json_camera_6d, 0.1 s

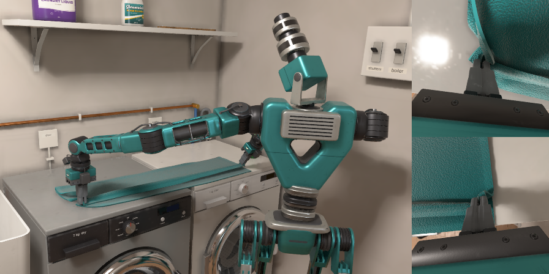R 182 119 1855, -42 68 61, 74 -14 66, 3. L -458 232 1396, -5 96 26, 76 -14 64, 4. Camera 627, 4 -97 -26
{"right": {"position": [0.182, 0.119, 1.855], "rotation": [-0.531, -0.724, 0.441, 0.738, -0.139, 0.661], "gripper": 0.003}, "left": {"position": [-0.458, 0.232, 1.396], "rotation": [-0.649, -0.228, 0.726, 0.759, -0.136, 0.636], "gripper": 0.004}}

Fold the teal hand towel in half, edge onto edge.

{"right": {"position": [0.185, 0.123, 1.852], "rotation": [-0.532, -0.722, 0.442, 0.740, -0.142, 0.658], "gripper": 0.002}, "left": {"position": [-0.457, 0.236, 1.392], "rotation": [-0.649, -0.222, 0.728, 0.759, -0.127, 0.638], "gripper": 0.002}}
